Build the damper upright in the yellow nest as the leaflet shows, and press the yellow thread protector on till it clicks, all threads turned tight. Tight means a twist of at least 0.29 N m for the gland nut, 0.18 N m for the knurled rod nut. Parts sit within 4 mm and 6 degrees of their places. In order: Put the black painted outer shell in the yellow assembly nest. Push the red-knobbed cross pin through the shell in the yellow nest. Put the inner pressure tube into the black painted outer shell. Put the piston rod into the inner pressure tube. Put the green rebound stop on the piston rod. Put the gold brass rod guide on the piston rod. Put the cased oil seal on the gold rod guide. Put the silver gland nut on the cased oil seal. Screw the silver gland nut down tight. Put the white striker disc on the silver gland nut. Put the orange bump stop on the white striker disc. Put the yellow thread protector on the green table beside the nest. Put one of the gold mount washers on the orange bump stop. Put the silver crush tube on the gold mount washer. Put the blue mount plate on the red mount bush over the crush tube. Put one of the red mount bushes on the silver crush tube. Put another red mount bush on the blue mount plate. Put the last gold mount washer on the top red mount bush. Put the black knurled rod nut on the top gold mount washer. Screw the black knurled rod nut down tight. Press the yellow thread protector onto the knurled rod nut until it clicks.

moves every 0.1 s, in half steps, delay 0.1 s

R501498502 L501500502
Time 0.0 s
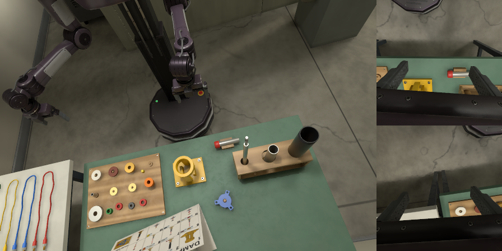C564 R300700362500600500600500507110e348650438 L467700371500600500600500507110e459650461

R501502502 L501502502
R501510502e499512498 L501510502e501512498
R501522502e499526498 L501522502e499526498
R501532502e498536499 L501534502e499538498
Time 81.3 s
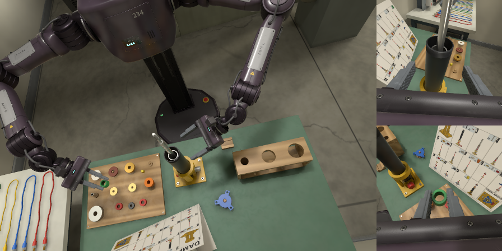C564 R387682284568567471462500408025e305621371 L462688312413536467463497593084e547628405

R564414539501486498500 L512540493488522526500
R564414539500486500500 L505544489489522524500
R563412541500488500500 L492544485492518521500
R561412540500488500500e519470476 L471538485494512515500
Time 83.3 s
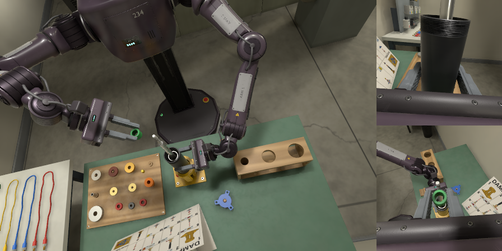C564 R439630306574567492489500401025e325601352 L445704305402510485485500599060e526651386

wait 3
L498498501
hold
hold
R522500502
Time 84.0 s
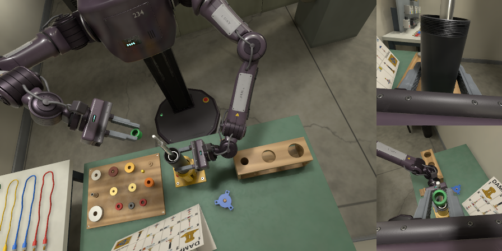C564 R440630306574567492489500401025e325601352 L445704305402510485485500599060e526651386

R543502502
R550506500
R544508500
R525514501
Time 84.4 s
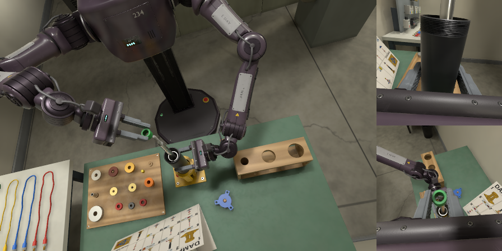C564 R448631306574567492489500401025e331600348 L445704305402510485485500599060e526651386

R506522502
R497538503
R497554503
R499560502
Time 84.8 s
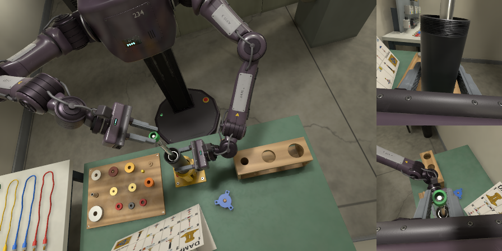C564 R450638306574567492489500401025e332602347 L445704305402510485485500599060e526651386

R499558502
R499548502
R498540501
R497554503e503514497
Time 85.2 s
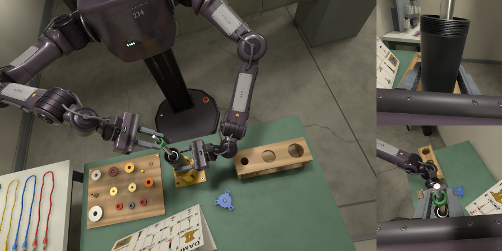C564 R450650306574567492489500401025e331608346 L445704305402510485485500599060e526651386

R499574502
R499586502
R498590501
R498580501
